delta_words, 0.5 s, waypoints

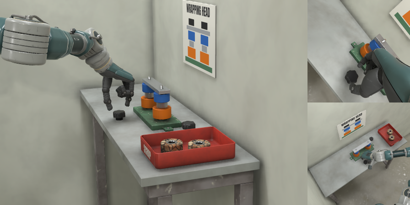R -117 407 1481, 0 100 0, 80 1 60, 29, tips 15 16 124, 15 78 125, 6 43 74, -10 40 66, -22 39 59. Base. Camera 455, -1 26 96, 100 3 0

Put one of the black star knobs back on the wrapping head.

R down 24 away 1 close 7t500505500i500494500m500500500r500500500l500500500
